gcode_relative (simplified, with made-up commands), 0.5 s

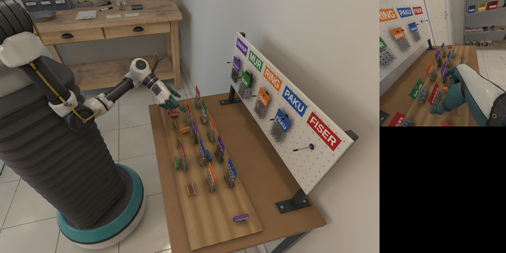R 395 -416 147, 54 -45 -71, -64 -77 0, 60, tips 16 -5 125, 15 98 126, 6 44 74, -10 40 66, -22 39 60. Base. Camera -147 -873 716, 56 42 -71, 59 -80 -1

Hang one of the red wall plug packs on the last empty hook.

G91 G1 X18.5 Y-15.8 Z-57.7 A-0.2 B0.3 C-0.5 S60.5
